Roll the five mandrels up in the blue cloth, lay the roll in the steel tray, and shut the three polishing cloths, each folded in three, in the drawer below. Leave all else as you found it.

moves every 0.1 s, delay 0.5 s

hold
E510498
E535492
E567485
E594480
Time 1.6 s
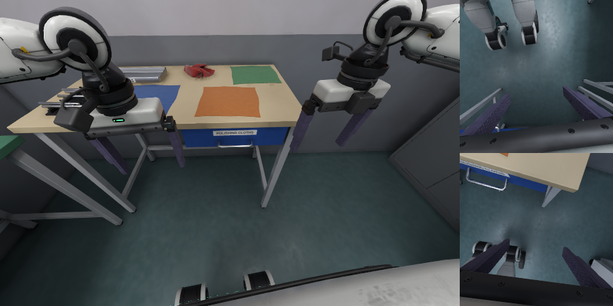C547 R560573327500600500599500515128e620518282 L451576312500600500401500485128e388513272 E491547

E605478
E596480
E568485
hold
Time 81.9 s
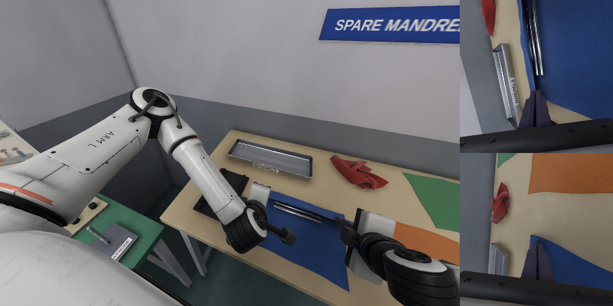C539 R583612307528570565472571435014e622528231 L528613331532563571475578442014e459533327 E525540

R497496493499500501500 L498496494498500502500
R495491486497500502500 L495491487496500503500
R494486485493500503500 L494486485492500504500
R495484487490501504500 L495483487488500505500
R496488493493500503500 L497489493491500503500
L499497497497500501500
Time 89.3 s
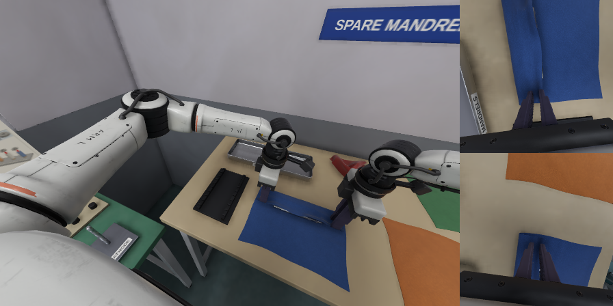C539 R580615305500600500460500408014e614521243 L529615328500600500461500408014e456534328 E525540

R488482472 L487482473
R487480469 L484479470e489485500
R488484470 L482483473e487485500
R493491482 L489491484e493493500
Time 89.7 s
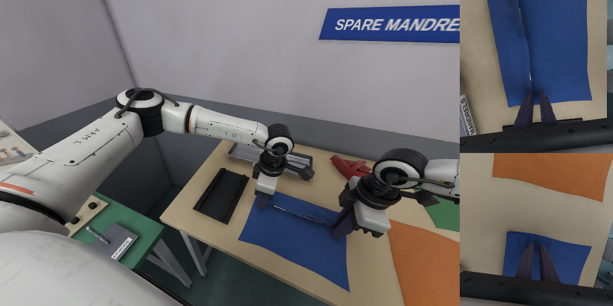C539 R577615299500600500460500408014e615519240 L527616322500600500461500408014e453533328 E525540

hold
R500500500 L500501500
hold
hold
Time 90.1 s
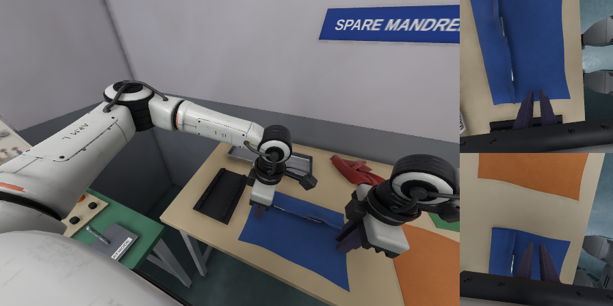C539 R571608285500600500460500408014e618514232 L519608309500600500461500408014e448527328 E525540

hold
R496505492500500500510 L496505491500501500510
R491510483 L492510483
R489511480 L491511480
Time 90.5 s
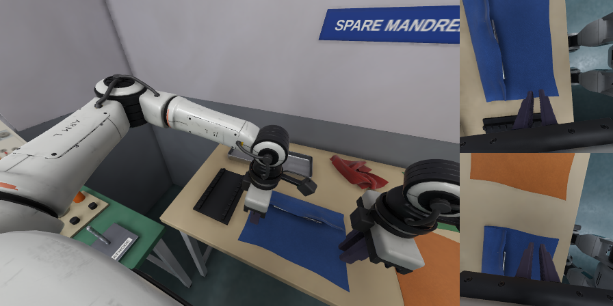C539 R571607283500600500460500408014e619514232 L518607307500600500461500408014e447527328 E525540

R490511482e501500499 L491511482
R494512488500500500500 L494512488
R497511495 L497512494
R499510498 L500509498
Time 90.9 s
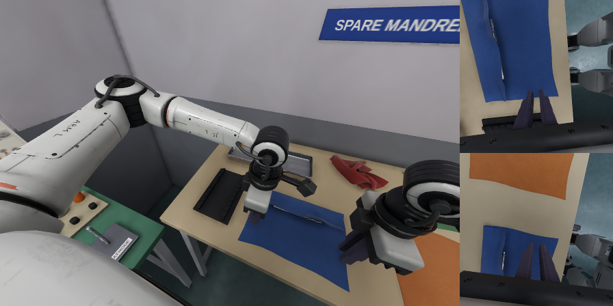C540 R569609281500600499460499408014e619515231 L517609304499600500460500408016e447528328 E525540

R500507499 L500506500
R500503500 L500503500
L500501500
hold
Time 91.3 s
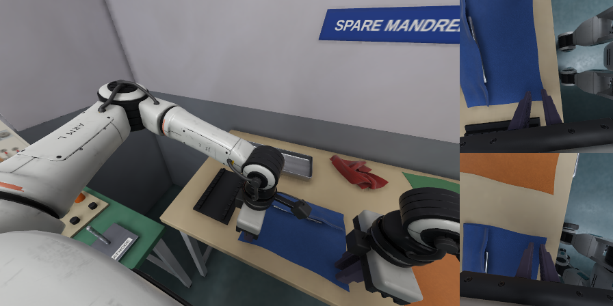C539 R566614274500600500460500408014e619516232 L514615298500600500460500408024e447531329 E525540

hold
hold
hold
L500501500
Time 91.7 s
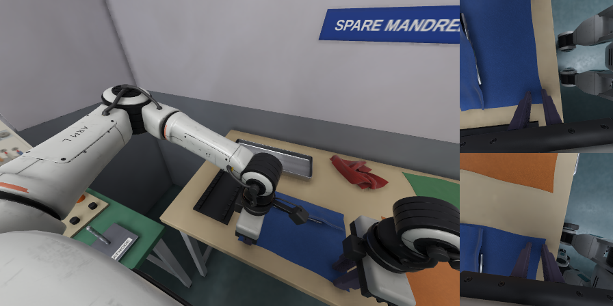C539 R566616274500600500460500408024e619517232 L514616298500600500460500408024e448532329 E525540

R500502500 L500502500
R500503500 L500503500
R500503500 L500503500
R500503500 L500503500
R500503500
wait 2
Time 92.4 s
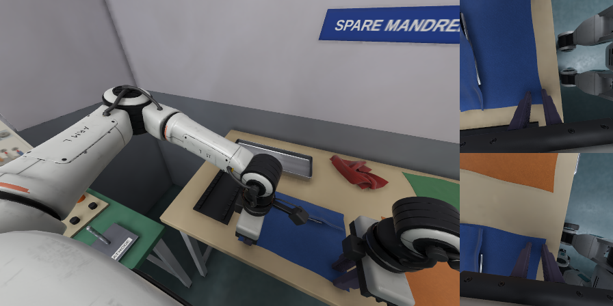C539 R566617274500600500460500408024e619517232 L514617298500600500460500408024e448532329 E525540

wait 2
R501503500500500500494 L500503501500500499494
R501503501
R501503502500500500490 L500503502500500500490
R501502502500500500490 L501503503500500500490
R501503502500500500497 L501503503500500500490
